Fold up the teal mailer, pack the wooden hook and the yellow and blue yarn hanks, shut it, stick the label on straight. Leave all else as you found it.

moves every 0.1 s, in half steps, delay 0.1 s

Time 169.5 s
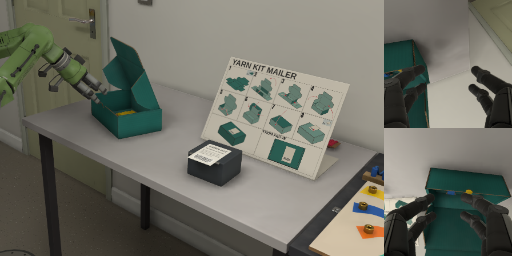C523 R423622596554576537434511574044t519470647i518530646m482530647r482470646e371599501 L397627653543571556449469580079t518548647i518452647m482452647r482547647e297593588

R464456511461448479500 L569490598481518527500
R468458511463446475500 L589488604478520519500
R472458513465446473500 L593486602478522517500
R480456519465446473500 L598492583484526514500
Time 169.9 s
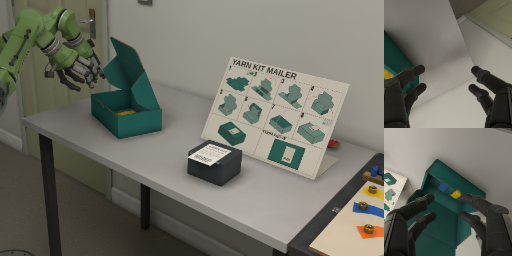C523 R416614598553577535418536544044t519470647i518530646m482530647r482470646e373597506 L409626670534584543464470588079t518548647i518452647m482452647r482547647e326592602

R489452528465448471500 L608496561490528512500
R503450542465450469500 L615504535496530510500
R515450552467450467500e503478556 L618508515500532508500e557474534
R523452555471454467500 L612512503502530506500
